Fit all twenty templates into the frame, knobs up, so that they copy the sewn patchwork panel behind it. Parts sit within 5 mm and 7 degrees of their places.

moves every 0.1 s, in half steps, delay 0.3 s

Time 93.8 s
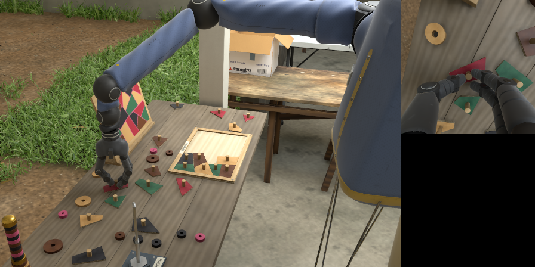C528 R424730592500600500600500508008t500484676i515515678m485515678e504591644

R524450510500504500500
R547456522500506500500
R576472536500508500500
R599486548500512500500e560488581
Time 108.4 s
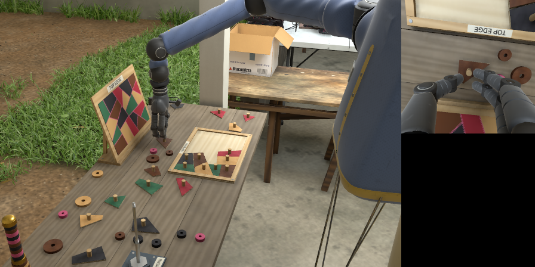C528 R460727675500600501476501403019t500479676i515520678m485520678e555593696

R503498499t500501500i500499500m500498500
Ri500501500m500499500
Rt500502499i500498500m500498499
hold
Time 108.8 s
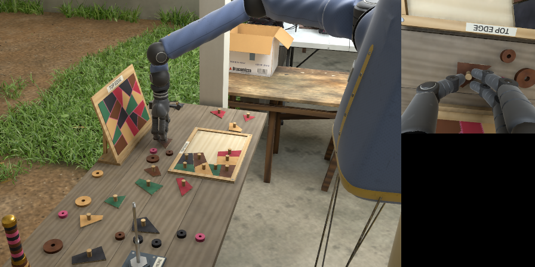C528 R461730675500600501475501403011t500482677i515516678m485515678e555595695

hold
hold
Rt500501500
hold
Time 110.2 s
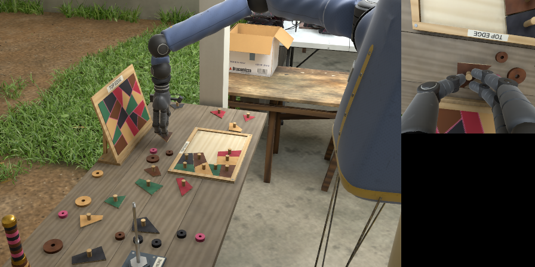C528 R463721674500600501481501402008t500484676i515516678m485513677e559590698

R619498480499400497500e584490533
R621498479499398497500e587490530
R624498478499396497500e591494527
R622498477499396497500e593498526
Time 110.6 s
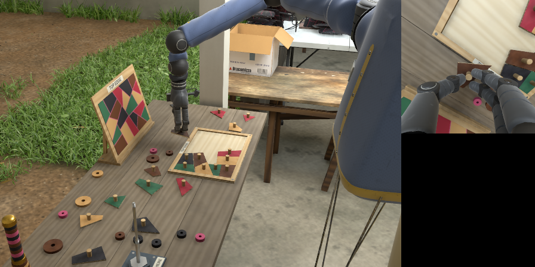C528 R481717672499600501534502406008t500484676i515516678m485513677e574586705

R622498477498398499500e597502523
R622498477498398499500e601504518
R619500478499400497500
R606502479501410498500
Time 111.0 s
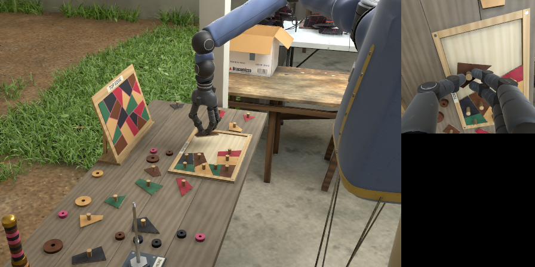C528 R506717667499600501589501454008t500484676i515516678m485513677e593584711

R586506481500426500500
R559518488498450499500
R534528492499470497500
R514530497
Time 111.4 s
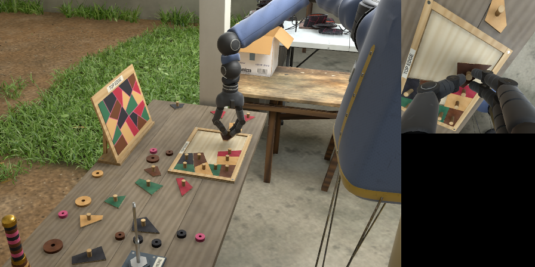C528 R531718663499600500597501523008t500484676i515516678m485513677e613585714

R503522497
R503510499500500500500
hold
R503496497
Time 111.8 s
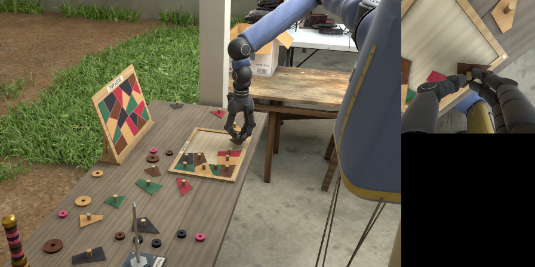C528 R539723662500600500588501547008t500484676i515516678m485513677e619588715

hold
hold
R501498498
R501498498
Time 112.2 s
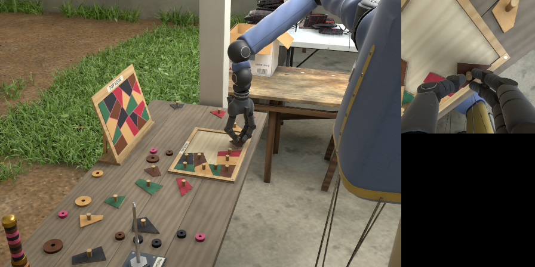C528 R539725662500600499588501547008t500484676i515516678m485513677e618588715

R499498497
hold
hold
hold
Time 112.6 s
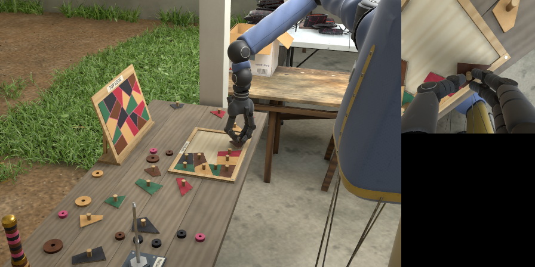C528 R539725662500600499588501547008t500484676i515516678m485513677e618588715

R503500499
R503506499
R503510499
R501510498
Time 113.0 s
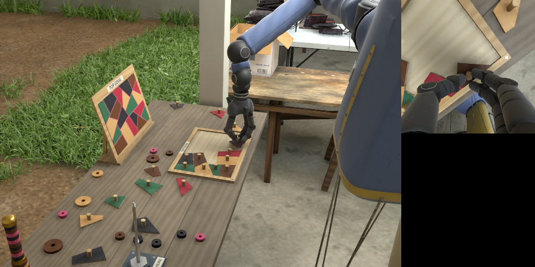C528 R539725662500600499588501547008t500484676i515516678m485513677e618588715

R502506496
R504502495
R505500493
R505500493
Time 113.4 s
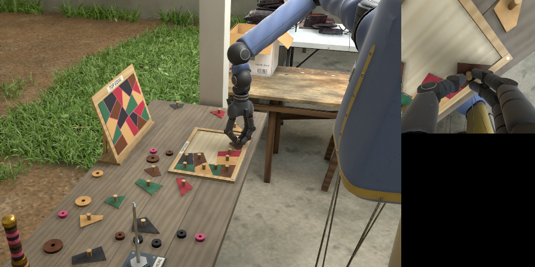C528 R539727662500600499588500547008t500484676i515516678m485513677e617588715

hold
R502500496
R501500498
Rt500499500i500501500m500501500
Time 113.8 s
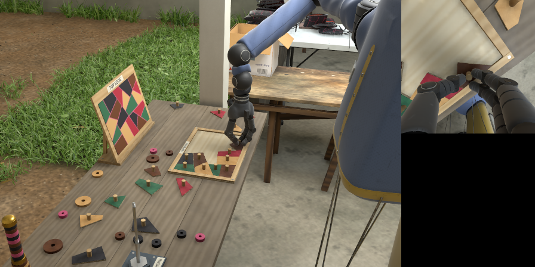C528 R540728661500600499588501547008t500484676i515516678m485513677e617589715

Rt500497500i500503500m500503500
Rt500496500i500504500m500504500
Rt500496500m500505500
Ri500502500
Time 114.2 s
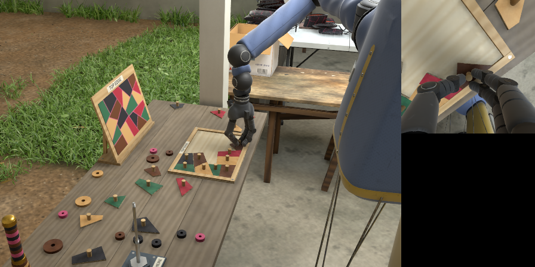C528 R540729661500600499588501547009t500483676i515516678m485513677e617589715

Rm500503501
hold
R501498498
Rm500501500
R503498497
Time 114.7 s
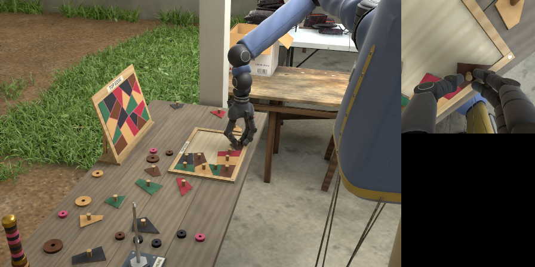C528 R539729661500600499588501547018t500479676i515520678m485519678e617589715

R503498497
hold
R501498498
R501496498
R501488498
R501476498
R501460498
R497452501
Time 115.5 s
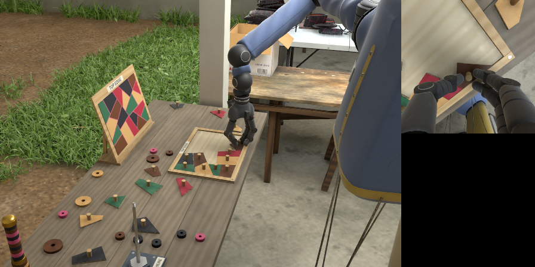C528 R540729661500600499588501547018t500479676i515520678m485520678e617589715

R487452516500504500500
R472460536500508500500
R452476564500514500500
R435490584500518500500
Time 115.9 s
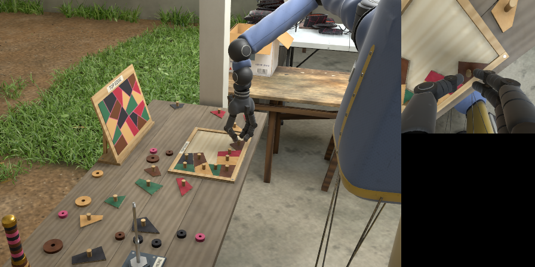C528 R539722662499600499588501547018t500479676i515520678m485520678e620588715

R425496599500520500500
R420496603502520501500
R419494607502522501500
R420494605502522501500
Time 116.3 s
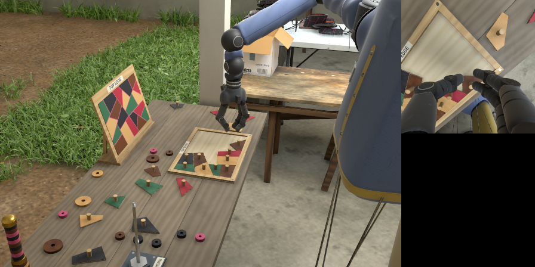C528 R530717674499600499592501539018t500479676i515520678m485520678e619587715

R420494605502522501500e433498494
R419496607504522502500e426496491
R418494609504522502500e421500487
R421494608504522502500e416502484
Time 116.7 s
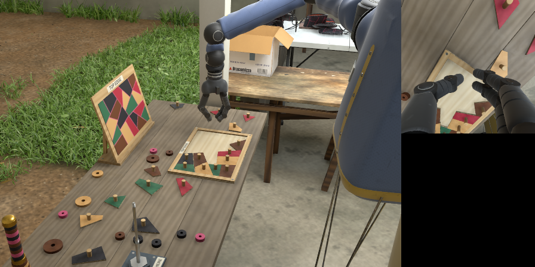C528 R513717697500600498597501524018t500479676i515520678m485520678e610586714

R420494605504522502500
R420494605504522502500
R420494605504522502500
R423494602504520502500
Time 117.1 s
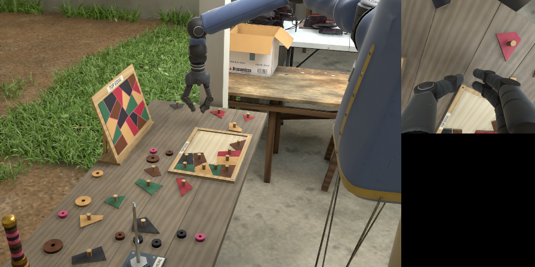C528 R496717720500600498600500508018t500479676i515520678m485520678e594585711

R434494585504516502500
R449494565504514502500
R471494540
R486494518504504500500
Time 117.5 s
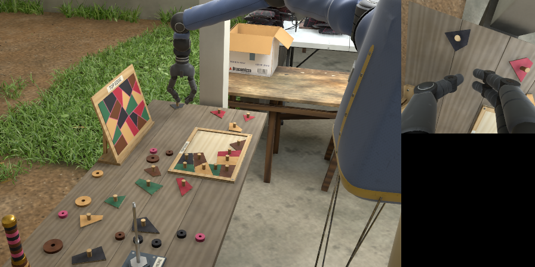C528 R479717742500600498600500493018t500479676i515520678m485520678e573588705

R498496506
hold
hold
hold
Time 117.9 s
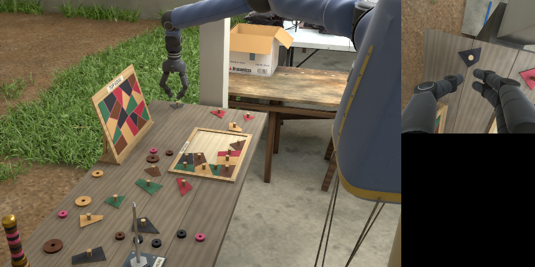C528 R471717752500600499599500486018t500479676i515520678m485520678e560591698

hold
hold
R506494496
hold
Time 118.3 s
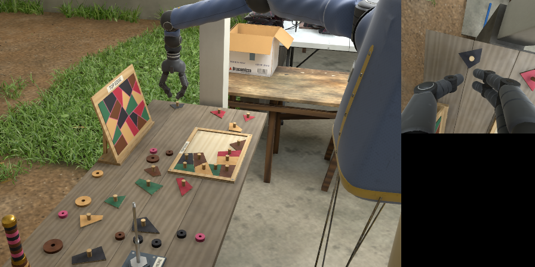C528 R470717752500600500599500486018t500479676i515520678m485520678e559591698

hold
R502496494
hold
R503498497
R506506507
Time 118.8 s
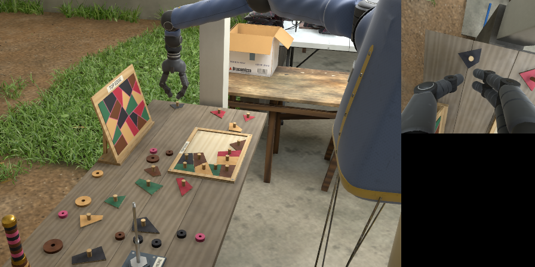C528 R471717752500600500599500486018t500479676i515520678m485520678e560591698

R510518517
R513532527
R513542531501502503500
R511542522
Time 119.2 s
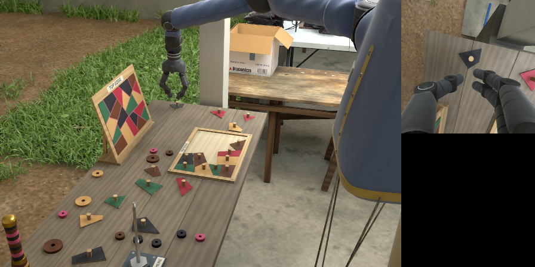C528 R471718753500600500599500486018t500479676i515520678m485520678e559592698

R510534513t500503500i500496500m500496500
R506520502t500504500m500495500
R503510499t500504500i500495500
Rt500499500i500499500m500499500
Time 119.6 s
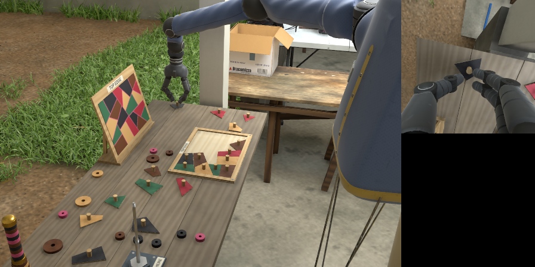C528 R473726759499600500599501485018t500479676i515520678m485520678e555598695

Rt500501500i500499500m500499500
hold
hold
hold
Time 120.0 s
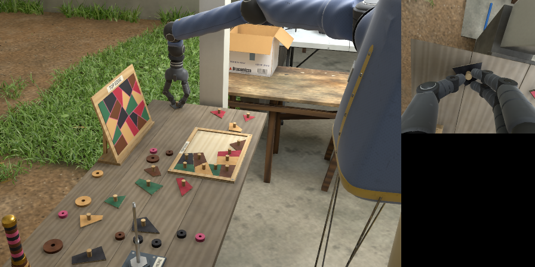C528 R473730760499600500599501485011t500482676i515515678m485516678e554601694

Ri500498500m500499500
Rt500501500
hold
Rt500502499m500499499
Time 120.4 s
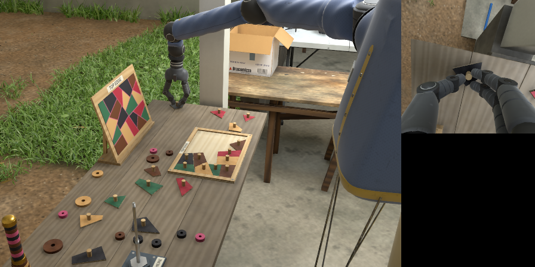C528 R473730760499600500599501485010t500483676i515516678m485515678e554601694

hold
Ri500498499m500499500
Rt500501500
R505496493
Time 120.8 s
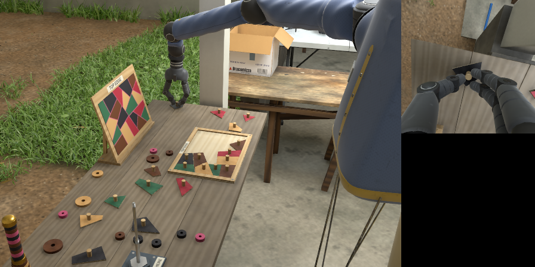C528 R473730760499600500599501485009t500483676i515515678m485514678e554601694

hold
hold
hold
R506486496
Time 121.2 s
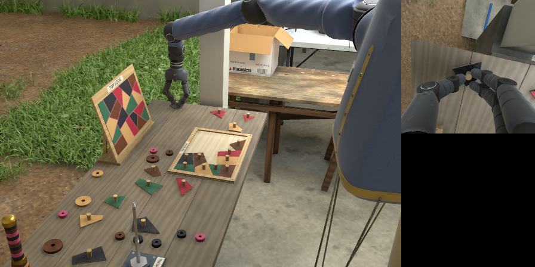C528 R473730760499600500599501485008t500483676i515515678m485513678e554601694

R506474496
R507460494
R508452490498504499500
R513450479498516499500
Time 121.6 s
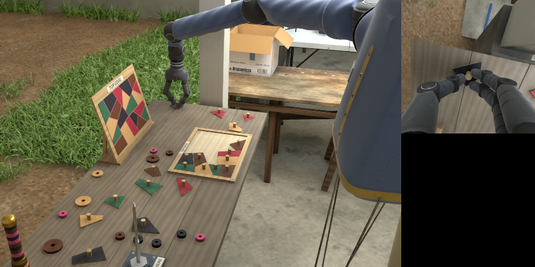C528 R473730760499600500599501485008t500483676i515515678m485513678e555600695

R520456463501532498500
R534470443501550498500e559484529
R543484423498566499500e569490531
R546494415497574501500
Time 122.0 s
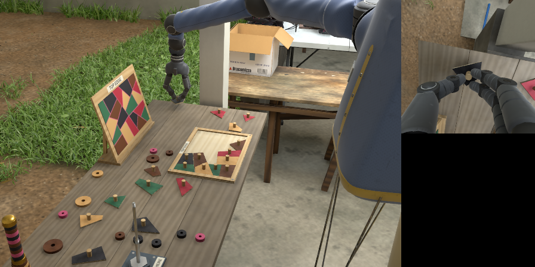C528 R474721758499600500598501480008t500483676i515515678m485513678e560595698

R545498413498576499500
R545500413498576499500
R543500412496576498500
R547500413496576500500
